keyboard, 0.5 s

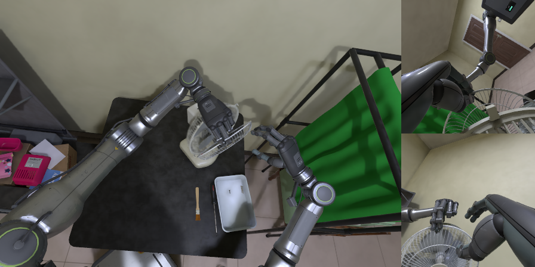R 276 642 306, -65 50 57, -21 -84 50, 68, tips 17 13 148, 28 99 149, 8 98 149, -12 48 78, -25 47 71. L 169 672 321, 57 71 -42, -17 60 78, 0, tips 19 -51 147, 27 -64 149, 7 -66 146, -12 -51 67, -26 -50 60. Camera 1097, 11 88 45, 99 -12 0

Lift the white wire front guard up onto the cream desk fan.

L> f4 w1 thumb -1 0 0
